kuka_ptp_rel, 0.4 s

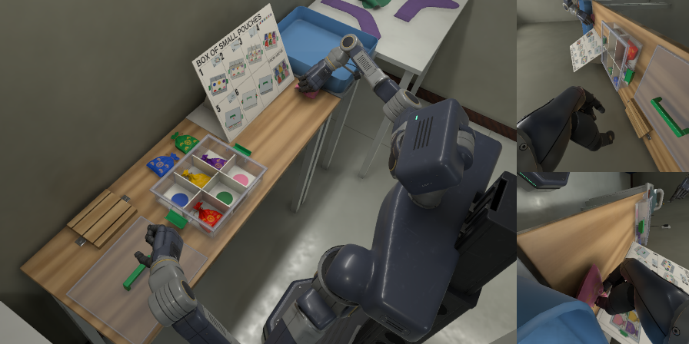R joints 64 77 -65 35 109 -89 -146, 558 -522 15, 65 -1 -76, -13 98 -12, 0, tips 14 34 125, 17 51 125, 6 44 69, -10 41 62, -22 40 56. L joints 71 59 -34 100 90 -89 -92, 495 358 192, 81 8 -58, -10 100 0, 24, tips 15 -20 124, 15 -74 126, 6 -43 74, -10 -40 66, -21 -39 60. Torso joints 426. Base. Camera 97 636 1086, 28 -54 -79, -83 -55 9

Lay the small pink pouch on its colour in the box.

R: PTP_REL {A1 0.90, A2 2.65, A3 0.80, A4 1.96, A5 0.84, A6 -1.87, A7 3.09}
L: PTP_REL {A1 0.06, A2 -0.03, A3 0.03, A4 0.04, A5 0.04, A6 -0.03, A7 -0.02}
L: GRIP(24.0)
